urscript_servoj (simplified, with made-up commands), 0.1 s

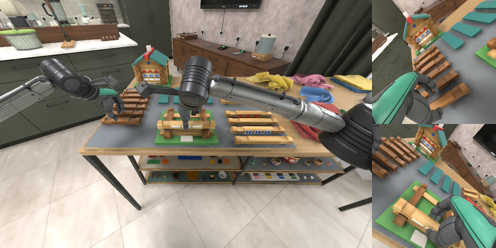R joints 95 28 -74 113 50 -97 77, 518 0 88, 0 1 -100, 100 0 0, 20, tips 15 29 124, 24 63 125, 6 63 125, -10 43 56, -22 42 51. L joints 77 63 -55 107 59 -75 40, 594 274 65, -1 -1 -100, -100 0 1, 32, tips 14 -23 124, 24 -71 126, 6 -70 125, -10 -40 66, -21 -39 60. Torso joints 154. Base. Head 0 29. Camera 198 0 377, 73 0 -68, 0 -100 0
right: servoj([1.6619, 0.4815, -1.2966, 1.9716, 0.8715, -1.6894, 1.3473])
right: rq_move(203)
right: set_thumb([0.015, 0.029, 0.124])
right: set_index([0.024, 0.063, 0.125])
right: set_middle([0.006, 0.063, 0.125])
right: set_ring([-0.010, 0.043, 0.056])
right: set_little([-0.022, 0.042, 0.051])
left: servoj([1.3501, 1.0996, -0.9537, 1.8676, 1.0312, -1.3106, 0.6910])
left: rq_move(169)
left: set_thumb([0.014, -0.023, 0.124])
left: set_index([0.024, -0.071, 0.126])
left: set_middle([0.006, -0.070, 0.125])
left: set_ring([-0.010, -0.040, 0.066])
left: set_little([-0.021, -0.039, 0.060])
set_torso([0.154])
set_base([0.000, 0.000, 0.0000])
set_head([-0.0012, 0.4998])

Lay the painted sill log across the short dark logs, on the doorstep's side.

right: servoj([1.6581, 0.4861, -1.3022, 1.9726, 0.8585, -1.6801, 1.3468])
right: rq_move(244)
right: set_thumb([0.017, 0.041, 0.121])
right: set_index([0.023, 0.057, 0.123])
right: set_middle([0.006, 0.058, 0.123])
right: set_ring([-0.010, 0.042, 0.056])
left: servoj([1.3507, 1.0992, -0.9537, 1.8677, 1.0317, -1.3111, 0.6897])
left: rq_move(168)
left: set_thumb([0.015, -0.023, 0.124])
set_head([-0.0038, 0.5014])
